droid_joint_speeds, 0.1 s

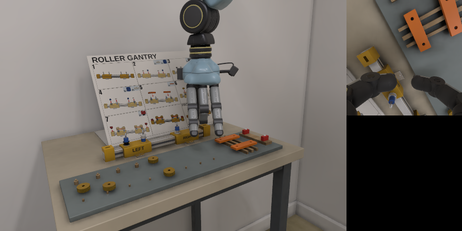R joints 46 53 16 89 -19 41 -121, 666 -431 71, 0 0 -100, -17 99 0, 21, tips 0 -23 158, 30 116 164, 0 21 160, -30 118 163. Torso joints 620. Camera 618 261 272, 18 -95 -26, -98 -17 -5

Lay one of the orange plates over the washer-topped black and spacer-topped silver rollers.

[0.37, -0.10, 0.26, 0.47, -0.41, -0.27, -1.01, 0.86, 0.000, 0.000, 0.000, 0.000, 0.000, 0.000, 0.000, 0.000, 0.000, 0.000, 0.000, 0.000, 0.000]
